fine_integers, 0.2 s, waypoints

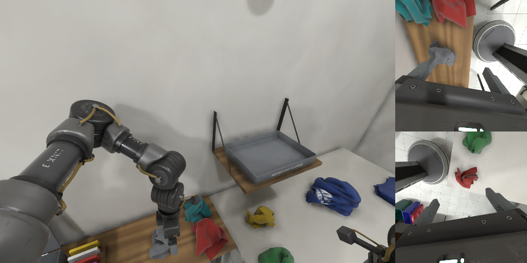R 381 -268 302, 0 0 -100, 94 -34 0, 110. L 410 221 202, 0 0 -100, -87 -50 0, 110. Base. Head 20 32. Camera 136 31 812, 80 29 -52, 34 -94 0
38124,-26844,30195,-25748,-17974,-34,11000,41003,22063,20186,27200,-15714,-47,11000,0,0,0,3497,5505

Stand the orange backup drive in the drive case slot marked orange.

38021,-26933,30247,-25682,-18017,16,11000,40949,22055,20211,27205,-15718,-41,11000,5,0,3714,3491,5507
